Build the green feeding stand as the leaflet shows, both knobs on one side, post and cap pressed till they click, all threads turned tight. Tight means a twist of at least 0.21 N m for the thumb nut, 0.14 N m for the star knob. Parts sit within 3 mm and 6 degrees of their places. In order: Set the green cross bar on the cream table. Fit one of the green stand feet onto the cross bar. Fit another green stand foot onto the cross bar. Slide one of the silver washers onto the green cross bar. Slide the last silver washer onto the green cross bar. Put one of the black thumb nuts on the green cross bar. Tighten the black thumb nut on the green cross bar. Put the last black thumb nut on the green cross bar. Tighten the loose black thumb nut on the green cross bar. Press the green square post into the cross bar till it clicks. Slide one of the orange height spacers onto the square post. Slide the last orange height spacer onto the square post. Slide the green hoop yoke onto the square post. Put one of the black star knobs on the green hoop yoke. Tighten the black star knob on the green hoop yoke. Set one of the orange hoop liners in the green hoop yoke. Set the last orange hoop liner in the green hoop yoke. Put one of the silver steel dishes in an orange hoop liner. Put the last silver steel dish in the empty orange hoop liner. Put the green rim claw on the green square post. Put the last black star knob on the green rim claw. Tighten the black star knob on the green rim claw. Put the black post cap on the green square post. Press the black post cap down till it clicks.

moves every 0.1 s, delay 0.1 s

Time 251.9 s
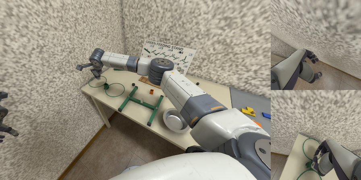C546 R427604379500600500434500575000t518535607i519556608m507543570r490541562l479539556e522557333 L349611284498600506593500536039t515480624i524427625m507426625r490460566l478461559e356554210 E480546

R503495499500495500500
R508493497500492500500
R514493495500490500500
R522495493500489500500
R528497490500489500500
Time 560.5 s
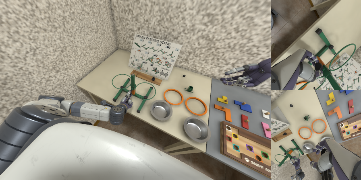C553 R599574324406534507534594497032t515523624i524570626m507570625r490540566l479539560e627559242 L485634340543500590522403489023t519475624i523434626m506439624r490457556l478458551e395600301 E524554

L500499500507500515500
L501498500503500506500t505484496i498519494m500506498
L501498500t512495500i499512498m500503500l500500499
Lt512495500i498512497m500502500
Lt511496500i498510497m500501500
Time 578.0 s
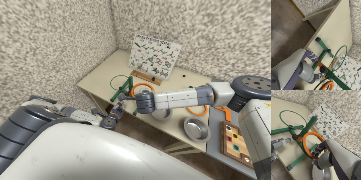C553 R506622321503600507516493599007t515534624i524555626m507557626r490543555l478542550e583558289 L474634328549500587537409479046t515483625i524423626m507423625r491460566l478461560e386595296 E524554

R501508503
R500509502501500501500e499502500
R500507501
R500504501
hold
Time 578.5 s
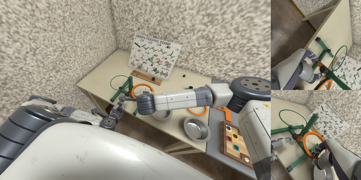C553 R506625322501600508516492598007t515534624i524555626m507557626r490543555l478542550e583560289 L474634328549500587537409479046t515483625i524423626m507423625r491460566l478461560e386595296 E524554

hold
hold
R500502499
R500504499t501510497i499496499m499494497
R500503500t500503499i500499499m500498499
Rt500499500i500501500m500501500
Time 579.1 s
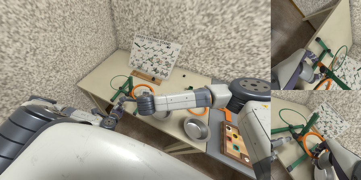C553 R506626322501600508516492598008t515534624i524556626m506557626r490543555l478542550e583560289 L474634328549500587537409479046t515483625i524423626m507423625r491460566l478461560e386595296 E524554

Rt500497500i500503500m500503500
Rt500495500i500505500m500505500
Rt500491500i500511500m500510500r500498504l500498504
Rt501496500m500508500r500499503l500499503
Ri500505500r500498506l501498505
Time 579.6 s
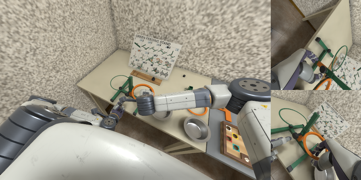C553 R506626322501600508516492598024t514526624i524564626m507565626r490542558l478541553e583560289 L474634328549500587537409479046t515483625i524423626m507423625r491460566l478461560e386595296 E524554

Rl501499502
Rl500500502
R500499500t500497500i500503500m500503500r500500502l500500502
R500491499r500500502
R500481498r500500502
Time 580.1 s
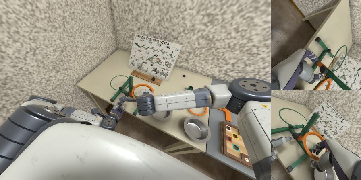C553 R506626322501600508516492598030t515525624i524569626m506569626r490541563l478540557e583560289 L474634328549500587537409479046t515483625i524423626m507423625r491460566l478461560e386595296 E524554

R500477498r500500502l500500502
R499478499r500500502
R499487499l501500501
R500496500l501500501
hold
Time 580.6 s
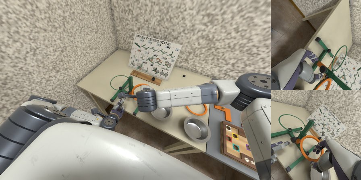C553 R506616321501600508516492598032t515523624i524570626m506571626r490541566l479540559e584556289 L474634328549500587537409479046t515483625i524423626m507423625r491460566l478461560e386595296 E524554

hold
hold
R504497499499504500500e502497500
R511494499499508501500e504496498
R526495499499511501500e517497492
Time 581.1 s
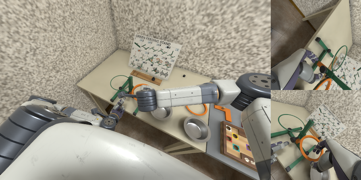C553 R507615321501600507520493598032t515523624i524570626m506571626r490541566l479539560e585555289 L474634328549500587537409479046t515483625i524423626m507423625r491460566l478461560e387595296 E524554

R542499499499513501500e528499485
R550503498499512500500e535498480
R551506498499510500500e536500476
R550509498499509500500e536501473
R550511497499509500500e534502471
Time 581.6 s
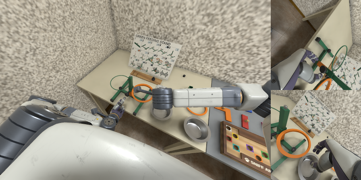C553 R531616320501600505540495592032t515523624i524570626m506571626r490541566l479539560e603555277 L474634328549500587537409479046t515483625i524423626m507423625r491460566l478461560e386595296 E524554

R549512498499508500500e532500470
R550513498499508501500e529501468
R549513498499508501500e527502467
R549514497499508500500e523503468
R548516497499508500500e520503469
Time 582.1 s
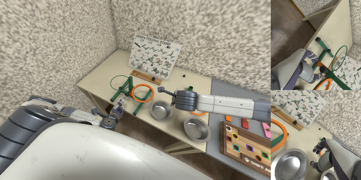C553 R558623319501600503554497584032t515523624i524570626m506571626r490541566l479539560e619555259 L474634328549500587537409479046t515483625i524423626m507423625r491460566l478461560e386595296 E524554

R548517498500508500500e518501470
R548519498500509500500
R547521498499509500500
R545524498499510500500
R540527499499512501500e504507488
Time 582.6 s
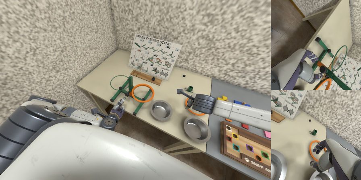C553 R585634318501600501567498574032t515523624i524570626m506571626r490541566l479539560e626558245 L474634328549500587537409479046t515483625i524423626m507423625r491460566l478461560e386595296 E524554

R527524499499511501500
R514519500499509500500
R505510500
R501503500
hold
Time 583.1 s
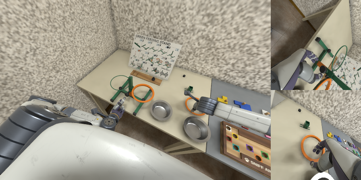C554 R595644317500600500577500563033t515523624i524570626m506571626r490541566l479539560e626561244 L474634328549500587537409479046t515483625i524423626m507423625r491460566l478461560e386595296 E524554

hold
R500500500500501500500
hold
R500500500500500500500
hold
hold
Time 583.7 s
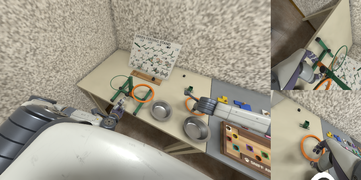C553 R595644317500600500578500563033t515523624i524570626m506571626r490541566l479539560e626561244 L474634328549500587537409479046t515483625i524423626m507423625r491460566l478461560e386595296 E524554

R500508501
R500516503
R499518502 L500500500
R499516501
R500513500
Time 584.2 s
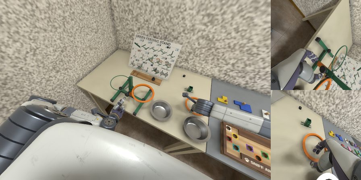C553 R595651318500600500578500563033t515523624i524570626m506571626r490541566l479539560e625565245 L474634328549500587537409479046t515483625i524423626m507423625r491460566l478461560e386595296 E524554

R500511500
R500506500
R500502500
hold
Rt500505500i500494499m500494499
hold
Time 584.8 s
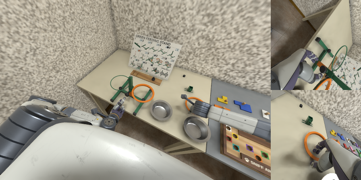C553 R595654318500600500578500563032t515523624i524570626m506571626r490541566l479539560e624567246 L474634328549500587537409479046t515483625i524423626m507423625r491460566l478461560e386595296 E524554

Ri500494500m500494500
Rt500504500i500496500m500495500
Ri500496500m500495500
Rt500504500i500495500m500495500
Rt500504500i500496500m500495500
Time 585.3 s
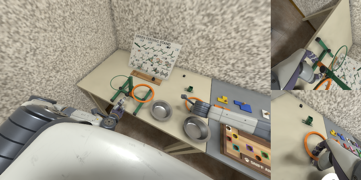C553 R595654318500600500578500563016t515530624i524561625m506561625r490541566l479539560e624567246 L474634328549500587537409479046t515483625i524423626m507423625r491460566l478461560e386595296 E524554

Rt500504500i499495500m500495500
Rt500504500i499495500m500495500
Rt500501500i500498500m500499500
Rt500507498i500498499m500497498r500500499l500500499
Rt501514495i499496498m499495497r500500497l500500497
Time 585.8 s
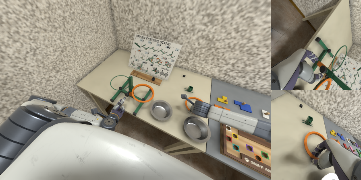C553 R595654318500600500578500563010t515532625i524557626m507556626r490541566l479539560e624567246 L474634328549500587537409479046t515483625i524423626m507423625r491460566l478461560e386595296 E524554

Rt502518494i498493497m499492496
Rr500500497l501500497
R500497500t501517494i499492497m499491496r500500497
R500489500i499492497l501501498e502492500
R500482500r500500497l500500498e503489499
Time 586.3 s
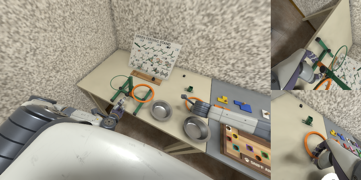C553 R595653318500600500578500563007t515534624i524556625m506556625r490540561l479540555e625566246 L474634328549500587537409479046t515483625i524423626m507423625r491460566l478461560e386595296 E524554

R500478500e504488497
R500480500r500501497l500500498e503489498
R500487500
hold
Rr499501498l500501499
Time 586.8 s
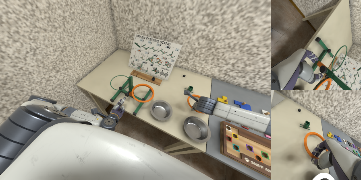C553 R595644318500600500578500563007t515535624i524556625m506556625r490541558l479540553e626561245 L474634328549500587537409479046t515483625i524423626m507423625r491460566l478461560e386595296 E524554

R500500501
hold
Rr500501499l500501499
R500498500
R500488500
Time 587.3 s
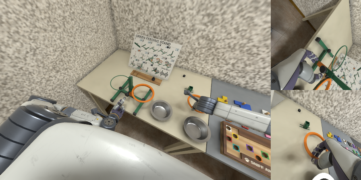C553 R595643318500600500578500563007t515535624i524556625m506556626r490543556l478542551e626561245 L474634328549500587537409479046t515483625i524423626m507423625r491460566l478461560e386595296 E524554

R500475500
R500460500
R500448500e506474492
R500443500e506471491
R500443500e504473492 Le500500500
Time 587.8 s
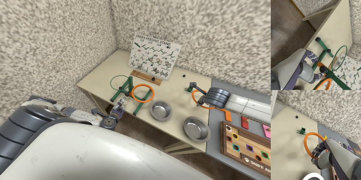C553 R595621318500600500578500563007t515535624i524556625m506556626r490543556l478542551e629551241 L474634328549500587537409479046t515483625i524423626m507423625r491460566l478461560e386595296 E524554

R500444500e503475492
R500443500e501475494
R499444500e500474495
R500443501
R500444500
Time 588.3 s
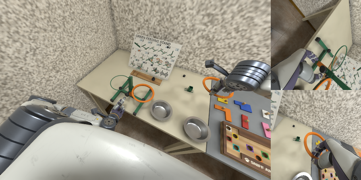C553 R595589318500600500578500563007t515535624i524556625m506556626r490543556l478542551e629537238 L474634328549500587537409479046t515483625i524423626m507423625r491460566l478461560e386595296 E524554

R500446500
R500456500
R500468500t501516495e497484499
R500484500
R500495501
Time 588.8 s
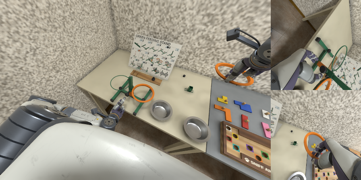C553 R595569318500600500578500563007t515535624i524556625m506556626r490543556l478542551e628528237 L474634328549500587537409479046t515483625i524423626m507423625r491460566l478461560e386595296 E524554

hold
hold
hold
hold
B500500502
B500499508
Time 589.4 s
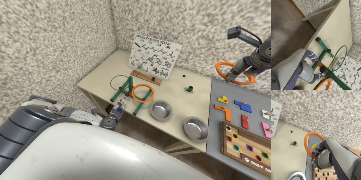C553 R595569318500600500578500563007t515535624i524556625m506556626r490543556l478542551e628528237 L474634328549500587537409479046t515483625i524423626m507423625r491460566l478461560e386595296 E524554

R500500500 B500498516
B500497524
B500495532
B499494540
B499494548
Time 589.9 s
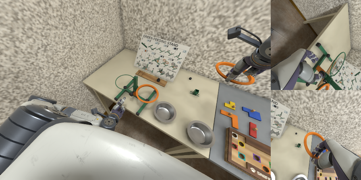C554 R595569318500600500578500563007t515535624i524556625m506556626r490543556l478542551e627528237 L474634328549500587537409479046t515483625i524423626m507423625r491460566l478461560e386595296 E524554

B499493555
B498492560
B497491565
B497490569
B496489573
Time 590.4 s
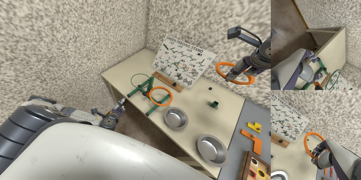C553 R595569318500600500578500563007t515535624i524556625m506556626r490543556l478542551e628528237 L474634328549500587537409479046t515483625i524423626m507423625r491460566l478461560e386595296 E524554

B495489578
B495489580
B494489582
B493490581
B492490580
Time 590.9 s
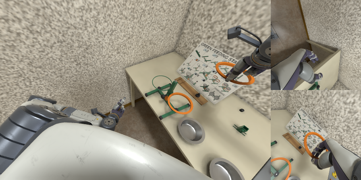C554 R595569318500600500578500563007t515535624i524556625m506556626r490543556l478542551e627528237 L474634328549500587537409479046t515483625i524423626m507423625r491460566l478461560e386595296 E524554

B492491579
B492492578
B492493575
B491493572
Rt500516494m500490495 B492494567
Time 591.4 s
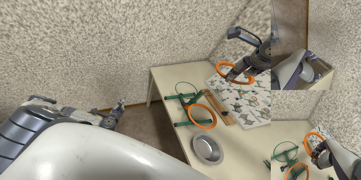C554 R595569318500600500578500563007t515535624i524556625m506556626r490543556l478542551e628528237 L474634328549500587537409479046t515483625i524423626m507423625r491460566l478461560e386595296 E524554

B493495562
R501500499501500500500 B493497557
B494498550
B495497542
B496498535
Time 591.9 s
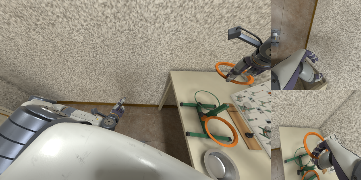C554 R595569318500600500578500563007t514535624i524556625m506556625r490543556l478542551e628528237 L474634328549500587537409479046t515483625i524423626m507423625r491460566l478461560e387595296 E524554

B496499528
B498499519
B499500511
hold
hold
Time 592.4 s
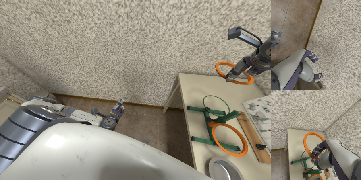C553 R595569318500600500578500563007t514535624i524556625m506556625r490543556l478542551e628528237 L474634328549500587537409479046t515483625i524423626m507423625r491460566l478461560e387595296 E524554

Rt502516495
hold
hold
hold
E499500
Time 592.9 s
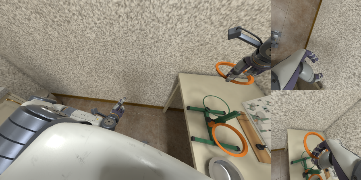C553 R595569318500600501578500563007t514534624i524556625m506556625r490543556l478542551e628528237 L474634328549500587537409479046t515483625i524423626m507423625r491460566l478461560e386595296 E524554

E487499
E462496
E428493
E396489
E372486
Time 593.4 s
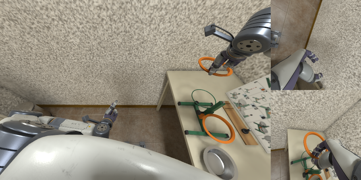C552 R570569340500600500559500580007t514534624i524556625m506556625r490543556l478542551e622529269 L450635319526500597541409489046t515483625i524423626m507423625r491460566l478461560e373596266 E510552

E361485
E365486
E383488
E413491
E449494
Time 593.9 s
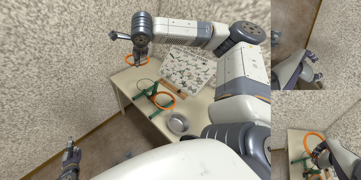C548 R485571361499600500496500600007t514534624i524556625m506556625r490543556l478542551e569530339 L404636270460500591539409517046t515483625i524423626m507423625r491460566l478461560e377597181 E471548

hold
hold
hold
hold
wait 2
R501498500500496500500t503516494
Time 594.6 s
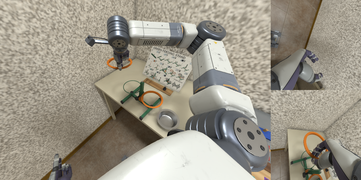C547 R474571360499600500488500599007t514534624i524556625m506556625r490543556l478542551e560530344 L401636262452500588537409520046t515483625i524423626m507423625r491460566l478461560e382597171 E466548

R501495501501492500500
R504493502501488501500
R507493504501484501500
R510495506501482501500
R512497508500482501500
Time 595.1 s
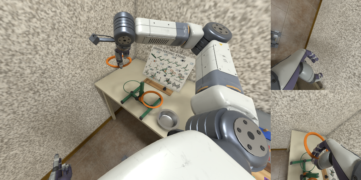C547 R476568361499600501467498594007t516534624i524556625m506556625r490543556l478542551e569533342 L401636262452500588537409520046t515483625i524423626m507423625r491460566l478461560e382597171 E466548

R514500509500482500500
R516502510501482500500
R517505511501483501500
R519508512501483501500
R520511512501482501500
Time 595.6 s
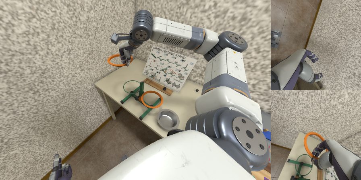C547 R484569366497600502438497578007t516534624i524556625m506556625r490543556l478542551e584539336 L401636262452500588537409520046t515483625i524423626m507423625r491460566l478461560e382597171 E466548

R521515513501482501500
R521518514501482501500
R520522513501482500500
R519526512501482500500t501516495m499490495
R519530512501482501500
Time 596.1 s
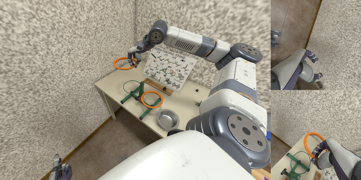C547 R495579373496600502415495553007t516534624i524556625m506556625r490543556l478542551e594546329 L401636262452500588537409520046t515483625i524423626m507423625r491460566l478461560e382597171 E466548

R518534512501482501500
R517538510501483500500
R514540508501484500500
R511539507501485500500e498505503
R508535506501487500500e496503505
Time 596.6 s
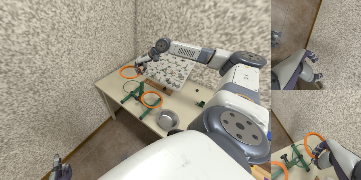C547 R504599379494600502403494523007t515534624i524556625m506556625r490543556l478542551e596550327 L401636262452500588537409520046t515483625i524423626m507423625r491460566l478461560e382597171 E466548

R505532504501489501500
R504530502500490501500
R503529501500491500500
R502527501501492500500
R501525501501493500500
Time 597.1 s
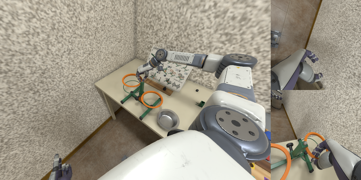C547 R507616381493600501400493504007t515534624i524556625m506556625r490543556l478542551e593554330 L401636262452500588537409520046t515483625i524423626m507423625r491460566l478461560e382597171 E466548

R501520501501495500500
R500514500500496500500
R500507500
hold
hold
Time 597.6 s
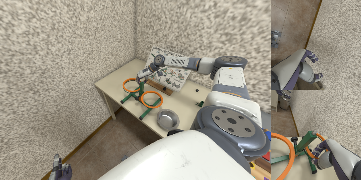C547 R507624381493600501400493496007t515534624i524556625m506556625r490543556l478542551e591556331 L401636262452500588537409520046t515483625i524423626m507423625r491460566l478461560e382597171 E466548

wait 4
R500504499t500516495
R499508499
R499508499500500499500
R500506500
R500504500
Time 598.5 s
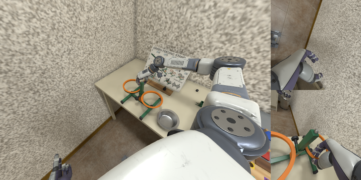C547 R507627380494600501400494496007t515534624i524556625m506556625r490543556l478542551e591556331 L401636262452500588537409520046t515483625i524423626m507423625r491460566l478461560e382597171 E466548

hold
hold
hold
R500502500
R500504500t501512496i499495498m500493496
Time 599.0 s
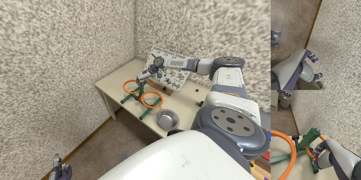C547 R507628381494600501400494496007t515534624i524556625m506556625r490543556l478542551e591557332 L401636262452500588537409520046t515483625i524423626m507423625r491460566l478461560e382597171 E466548

Rt500504499i500498500m500497499
Rt500499500i500501500m500501500
Rt500497500i500503500m499503500
R500501500t500495500i500505500m500505500
Rt500492500i500510500m500511500r500500503l500498504
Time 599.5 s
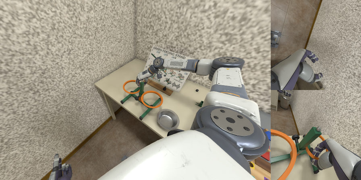C547 R507629381494600501400494496014t515530624i524559625m506559625r490543556l478542551e590557332 L401636262452500588537409520046t515483625i524423626m507423625r491460566l478461560e382597171 E466548

Rt500495500m500509500r500499503l500499503
Rt500498500m500505500r500498507l501498505
Rr500499503l501500503
Rr500500502l500500503
R500498500t501498500i500503500m500503500r500500502l500500502
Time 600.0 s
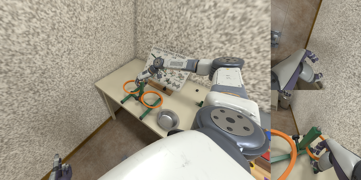C547 R507629381494600501400494496027t514526624i524567625m506568625r490541562l478540557e590557332 L401636262452500588537409520046t515483625i524423626m507423625r491460566l478461560e382597171 E466548

R501490500
R501481500t500498500r500500502l501500501
R501477500t500499500r500500502l501500501
R502478499e504491498
R501486500l500499501
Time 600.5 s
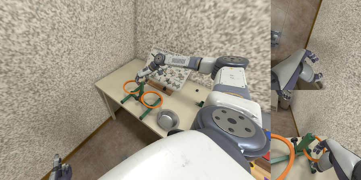C547 R507620380494600501400494496032t515524624i524570625m506571625r490541565l479540559e592554331 L401636262452500588537409520046t515483625i524423626m507423625r491460566l478461560e382597171 E466548

Rr500499501
R500501500
hold
hold
hold
B500500498
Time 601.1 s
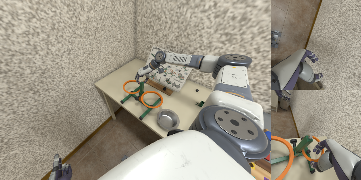C547 R507618380494600501400494496032t515524624i524570625m506571625r490540566l478539560e592553330 L401636262452500588537409520046t515483625i524423626m507423625r491460566l478461560e382597171 E466548

B498499491
B496498482
B494498472
B492498463
B490497454
